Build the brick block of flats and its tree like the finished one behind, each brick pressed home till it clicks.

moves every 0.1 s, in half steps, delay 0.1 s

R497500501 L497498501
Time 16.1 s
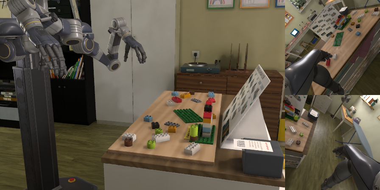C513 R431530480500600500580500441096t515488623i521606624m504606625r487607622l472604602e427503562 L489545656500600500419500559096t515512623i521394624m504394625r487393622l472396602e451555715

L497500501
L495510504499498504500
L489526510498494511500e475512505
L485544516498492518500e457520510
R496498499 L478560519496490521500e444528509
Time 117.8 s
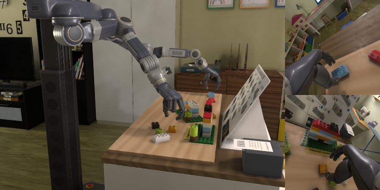C513 R533588529499600500572500430043t515517624i524576626m506576625r490540566l478539560e481499604 L610592684500600500400500509044t515482624i524424626m506424625r490460566l479462559e507537696

R455512430500536500500e532492461
R457512431500534500500e530496465
R460510436498532499500e528498464
R468510453498524499500
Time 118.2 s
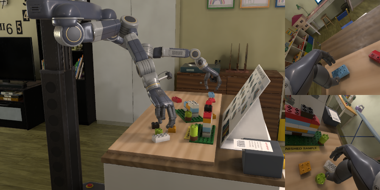C513 R523591513500600500549500413043t515517624i524576626m506576625r490540566l478539560e487498597 L610592683500600500400500509044t515482624i524424626m506424625r490460566l479462559e507537696

R480504472500514500500
R488502485500508500500
R494500494
hold
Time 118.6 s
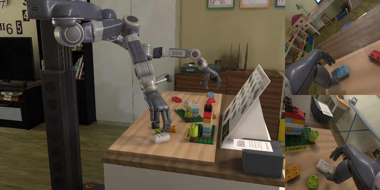C513 R521591510500600500544500410043t515517624i524576626m506576625r490540566l478539560e489498594 L610592684500600500400500509044t515482624i524424626m506424625r490460566l479462559e507537696

hold
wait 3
R497502501
hold
hold
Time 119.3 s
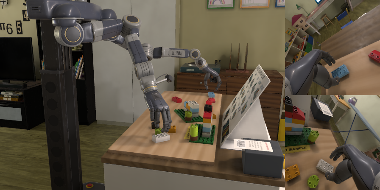C513 R522592511500600500545500410043t515517624i524576626m506576625r490540566l478539560e489498594 L610592684500600500400500509044t515482624i524424626m506424625r490460566l479462559e507537696

hold
R495520497
R495538497t500504500i500495500m500496500
R495540497t500505500
R497532498t500505500i500494500m500496500
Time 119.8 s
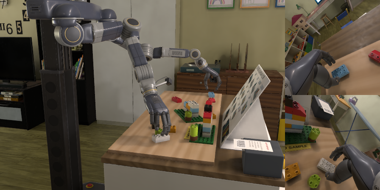C513 R521598510500600500545500410037t515520624i524572626m506573625r490540566l478539560e489504594 L610592684500600500400500509044t515482624i524424626m506424625r490460566l479462559e507537696

R498518499t500504500i500494500m500496500
Rt500504500i500494500m500496500
R497500498t500504500i500494500m500496500
Rt500499500i500499500m500496501
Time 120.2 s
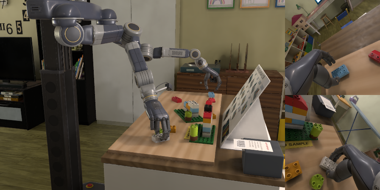C513 R521600510500600500545500410030t515523625i524567626m506569625r490540566l478539560e489506594 L610592684500600500400500509044t515482624i524424626m506424625r490460566l479462559e507537696

Rt500502499i500497499m501500500
R496498499t501508498i499495498m500498499r500500499l500500499
R497492501500498500500t501515497i499493498m500496498r500500497l501500497
R501482506500496500500t502517496i499492498m499494498
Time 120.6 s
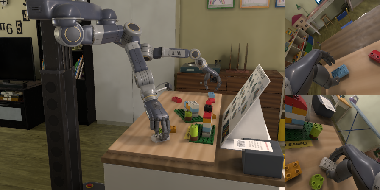C513 R521600510500600500545500411028t515524624i524566625m506567625r490540565l479539559e489506594 L610592684500600500400500509044t515482624i524424626m506424625r490460566l479462559e507537696

R507470522500490500500t502515497r500500497l501501497e492466512
R515460539500484500500i499491498r500500497e483462522
R524462559500476500500l500500498e470470538
R530468572500468500500r500500497l500500498e465484539
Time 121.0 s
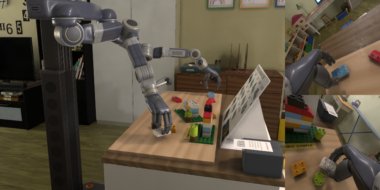C513 R525592519500600500555500417027t515525624i524566626m506567625r490540561l479540555e484500600 L610592684500600500400500509044t515482624i524424626m506424625r490460566l479462559e507537696

R534476579501464498500e463490538
R535482582500464500500r500501497l500501498
R536482583500464500500
R536482583500464500500r500501498l500501498
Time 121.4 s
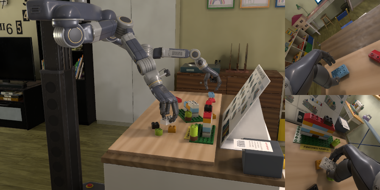C513 R532588535500600499574500432027t515525624i524566626m506567625r490541558l478541553e476498608 L610592684500600500400500509044t515482624i524424626m506424625r490460566l479462559e507538696

R535482582501464498500e475488520
R536484583503464499500e481488514
R536484583502464501500r500501499l500501499e481496514
R535484582500464500500e471518522
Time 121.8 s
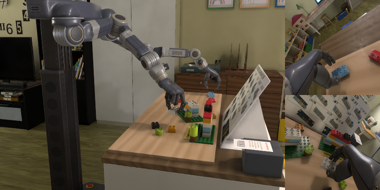C513 R541585553500600500589500455027t515525624i524566626m506567625r490541557l478541552e470496613 L610592684500600500400500509044t515482624i524424626m506424625r490460566l479462559e507537696

R535482582501464498500e476520518
R535484582501464498500e487506508
R538482582501466498500
R538484582500466500500
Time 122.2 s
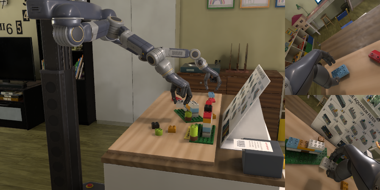C513 R549581572500600500598500481027t515525624i524566626m506567625r490542556l478542551e466498616 L610592684500600500400500509044t515482624i524424626m506424625r490460566l479462559e507537696

R535486582500464500500e504500498
R533492581500464500500e508502495
R532496576501468498500e512506493
R528502563501472498500e515510491
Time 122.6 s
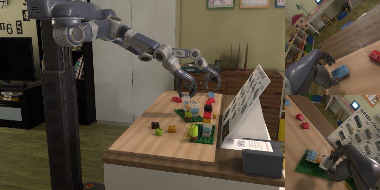C513 R557579590500600499600500508027t515525624i524566626m506567625r490542556l478542551e467498615 L610592684500600500400500509044t515482624i524424626m506424625r490460566l479462559e507537696

R518504543503480499500
R507504522503490499500
R502502508
hold
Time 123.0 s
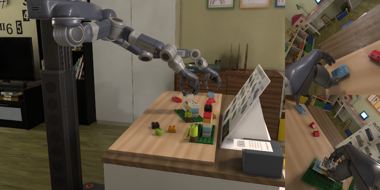C513 R561580599500600500598500520027t515525624i524566626m506567625r490542556l478542551e469499614 L610592684500600500400500509044t515482624i524424626m506424625r490460566l479462559e507537696

hold
hold
R497500498
R498508496500502500500
R499520497500506500500
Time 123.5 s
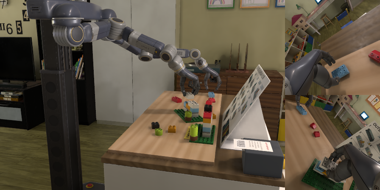C513 R561581599500600500598500519027t515525624i524566626m506567625r490542556l478542551e469500614 L610592684500600500400500509044t515482624i524424626m506424625r490460566l479462559e507537696

R499526497500506500500
R498526496500504500500
R498520496
R499514497
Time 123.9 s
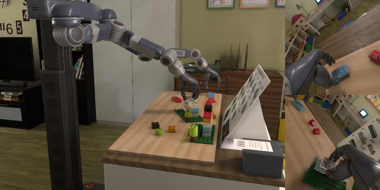C513 R562587598500600500599500516027t515525624i524566626m506567625r490542556l478542551e469504614 L610592684500600500400500509044t515482624i524424626m506424625r490460566l479462559e507537696

R497508498
hold
R497506498
hold
R497504498
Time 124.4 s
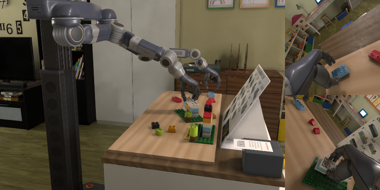C513 R562587598500600500599500516027t515525624i524566626m506567625r490542556l478542551e470505614 L610592684500600500400500509044t515482624i524424626m506424625r490460566l479462559e507537696

R497508498t504525492i498487496m500489496l501499501
R497514498t505539484i497480493m500483492r499501501e505504496
R497520498t506542481i497478492m499482491r499501500e509506494
R497524498
R497528498l500500499
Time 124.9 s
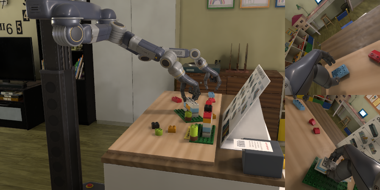C513 R562588598501600500599499516025t515525624i525565625m506566624r490543557l478541552e470505613 L610591684501600500400501509044t515482624i524424626m506424625r490460566l479462559e507537696

R497530498t505542481m500483493
R497532498
hold
R496532499
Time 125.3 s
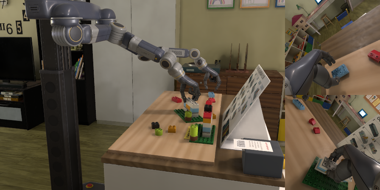C513 R562588598501600501599499515025t515525624i525564625m507565624r490543556l478541551e471505613 L609591683501600500400501509044t515482624i524424626m506424625r490460566l479462559e507537696

hold
hold
R496518499t502523493i498489497m499491497 L503522499501502503500
R496506499t501500500i500499500m500499500 L504542501t500496500i500505500m500505500
R496504499t500498500i500501500m500501500 L503544499t500495500i500506500
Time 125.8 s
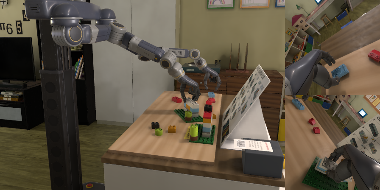C513 R562588598500600500599499515026t515524624i525565625m507566624r490543556l478541551e470505613 L610595684499600500400499510043t515482624i524424626m506424625r490460566l479462559e508538694

R494502498t500498500i500503500m500503500 L498530499t500495500i500506500m500505500
R494492498t500498500i500504500m500504500 L496512499t500496500i500506500m500505500
R494480498t500494500i500509500m500508501r500499502l500499501 Lt500496500i500506500m500505500
R492468490t500495500i499508500m500507501r500498504l501497503 Lt500496500i500506500m500505500
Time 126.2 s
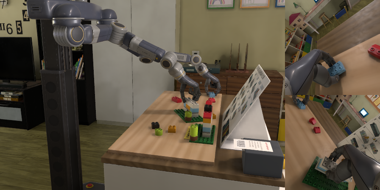C513 R562587598500600500599500516036t515519624i525570625m507571624r490542557l478541551e470504614 L611601684499600500401499510030t515477625i524433626m506432626r490460566l479462559e508539693

R488464478500502500500t500498500m499504501r500499503l501498505e497472501 L497498498t500499500i500502500m500501500
R480470454500506500500m499502500r500499506e501472498 Lt500493499i499504499m500502499l500499500
R469482430500510500500e501482498 L497496498t501487497i499506498m500505498r500500497l500499498
R461492413500512500500r500499505l500500502e505490496 L496490495t502483495i499508497m499506497l501500497
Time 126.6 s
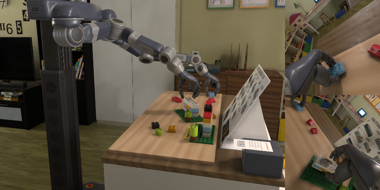C513 R559581591500600500599500513043t515517624i524576625m506575625r490541562l479539556e469499614 L611600684499600500400499510028t515477625i524434626m507433626r490460566l479461559e508539693

R458502406500514500500r500500502e509498494 L490484489t502484496r500500497l501499497
R458512403500514500500r500500502l501500502e517510489 L482474469500496500500t502484496i499510497m500508497r500500497l501499498
R456518402500514500500l501500502e521518485 L471468445500494500500i499510498m500508498r500500497l500500498
R458522403500514500500e526522481 L461468424500494500500r500500497l500500498e482508517
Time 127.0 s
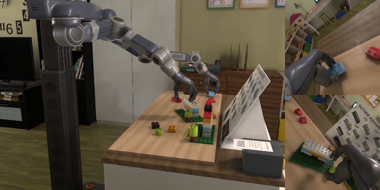C513 R550582571500600500600500503043t515517624i524576625m506576625r490540566l479539558e472500612 L608597679499600500400499508027t515476624i524434625m506434625r490460561l479460555e505540695

R458524403500514500500e530528476 L452474409500492500500e486512507
R458524403500514500500e532530473 L450474401500490500500r500499497l500499498e492512497
R458524406499512502500e535532468 L450476401500490500500
R461522410499512502500e532532469 L450476401502492501500
